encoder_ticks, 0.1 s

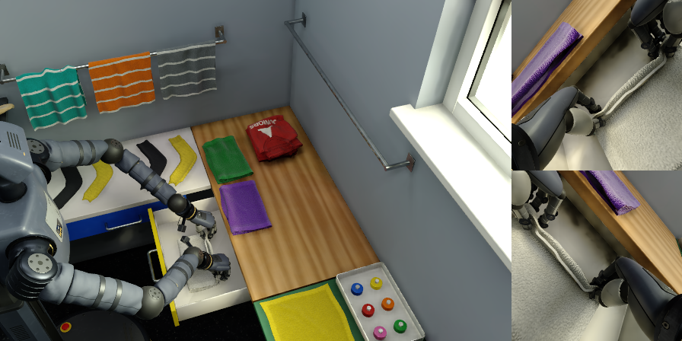R joints 53 13 -93 60 28 -42 62, 588 -28 704, -5 -2 -100, 97 24 -5, 2, tips 13 36 126, 21 53 126, 1 53 127, -13 48 122, -28 49 109. L joints 54 29 -95 68 32 -34 57, 588 155 704, -5 2 -100, -97 24 5, 3, tips 17 -38 125, 22 -56 127, 9 -56 127, -13 -47 121, -28 -49 109. Torso joints 750. Base. Camera 401 -1091 2397, 21 66 -73, 95 -31 -1
2647,2192,992,2728,2366,1574,2753,2,13,36,126,21,53,126,1,53,127,-13,48,122,-28,49,109,2660,2382,969,2823,2415,1665,2702,3,17,-38,125,22,-56,127,9,-56,127,-13,-47,121,-28,-49,109,750,0,0,2048

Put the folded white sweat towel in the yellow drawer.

2647,2192,992,2728,2366,1573,2753,0,21,82,100,19,27,114,5,38,119,-13,47,122,-28,49,109,2669,2381,954,2822,2414,1668,2714,0,21,-81,100,19,-30,114,5,-39,118,-13,-47,121,-28,-49,109,750,0,0,2048
